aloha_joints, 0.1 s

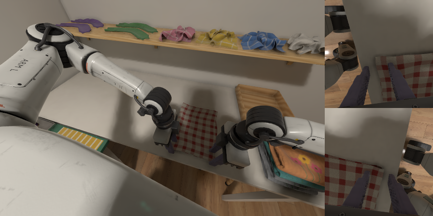R joints 85 38 -97 121 -97 78 -14, 350 -101 814, -3 8 -100, -99 -12 2, 42. L joints 98 36 -114 127 -97 57 8, 329 66 815, 1 -24 -97, 99 11 -2, 42. Torso joints 313. Base. Head 24 49. Camera 141 32 1279, 60 26 -76, 41 -91 0
[1.719, 0.632, -1.995, 2.219, -1.694, 0.991, 0.132, 0.33, 1.478, 0.663, -1.700, 2.109, -1.694, 1.370, -0.238, 0.33, 0.313, 0.000, 0.000, 0.000, 0.418, 0.860]

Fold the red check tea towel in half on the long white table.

[1.718, 0.650, -1.991, 2.212, -1.690, 0.980, 0.106, 0.33, 1.489, 0.630, -1.704, 2.083, -1.689, 1.398, -0.231, 0.35, 0.313, 0.000, 0.000, 0.000, 0.418, 0.860]
